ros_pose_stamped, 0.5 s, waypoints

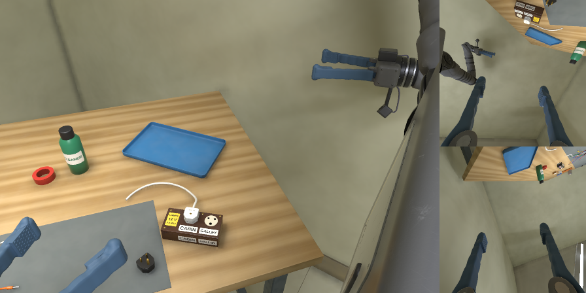R 304 -520 295, 99 16 -7, -15 98 12, 124. L 391 125 300, 18 -98 -7, 96 19 -19, 124. Camera 124 215 624, 42 -65 -63, -84 -54 0
right_pose: {position: {x: 0.3040, y: -0.5196, z: 0.2947}, orientation: {x: -0.013, y: 0.731, z: 0.095, w: 0.675}}
right_gripper: {position: 0.1240}
left_pose: {position: {x: 0.3910, y: 0.1247, z: 0.3000}, orientation: {x: 0.410, y: 0.605, z: -0.486, w: 0.479}}
left_gripper: {position: 0.1240}

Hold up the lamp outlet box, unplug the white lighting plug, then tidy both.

right_pose: {position: {x: 0.3093, y: -0.5199, z: 0.2929}, orientation: {x: -0.047, y: 0.735, z: 0.070, w: 0.672}}
right_gripper: {position: 0.0840}
left_pose: {position: {x: 0.3928, y: 0.1188, z: 0.2944}, orientation: {x: 0.390, y: 0.637, z: -0.476, w: 0.465}}
left_gripper: {position: 0.0880}
